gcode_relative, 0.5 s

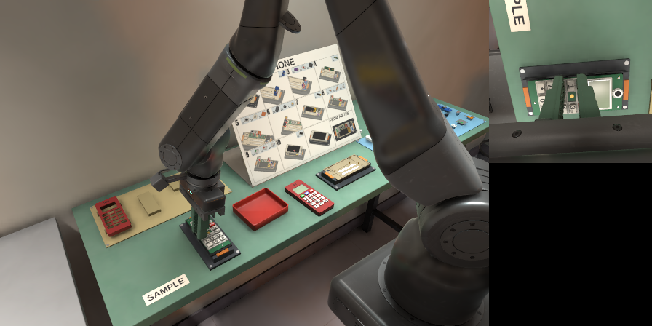R 414 268 49, 0 17 -99, 100 3 0, 14. Base. Camera -87 442 594, 70 -41 -58, -53 -85 -4

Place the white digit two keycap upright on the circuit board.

G91 G1 X10.7 Y-70.9 Z13.1 A-0.9 B-0.1 C-5.7 S23.2
